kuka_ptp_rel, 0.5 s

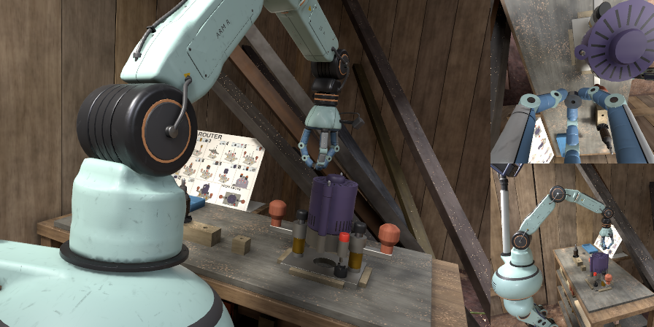R joints 29 30 82 4 61 -157, 487 -270 258, 1 0 -100, -59 81 -1, 21, tips 0 -17 147, 17 9 146, -17 10 146. Torso joints 277. Base. Camera -511 -214 422, 97 13 -18, 15 -98 9

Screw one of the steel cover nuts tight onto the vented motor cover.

PTP_REL {A1 6.57, A2 -0.95, A3 -1.06, A4 0.76, A5 2.49, A6 -6.72}
GRIP(6.2)
SET_index({index_x -0.1, index_y 1.2, index_z 0.0})
SET_middle({middle_x 0.1, middle_y -1.4, middle_z -0.2})
